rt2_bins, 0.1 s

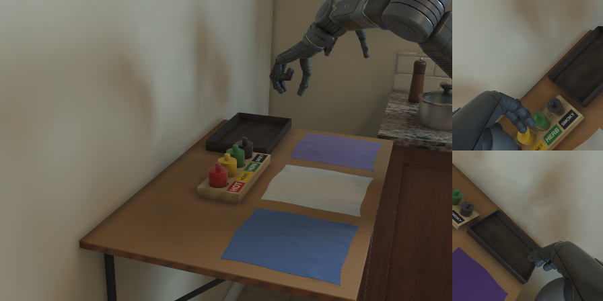R 443 -198 1198, 1 1 -100, 97 22 1, 96, tips 15 -12 123, 21 106 124, 4 106 125, -13 107 122, -28 104 102. L 510 141 1157, 1 0 -100, -99 12 -1, 35, tips 15 -22 124, 23 -72 125, 6 -72 125, -10 -40 66, -21 -39 60. Base. Camera 100 1505 1531, 37 -86 -36, -92 -40 1

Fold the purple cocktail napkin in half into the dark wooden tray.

0 131 129 127 128 128 128 0 128 128 128 128 128 128 128 128 128 128 128 128 128 128 128 131 129 127 128 128 128 161 128 128 128 128 128 128 128 128 128 128 128 128 128 128 128 128 128 128
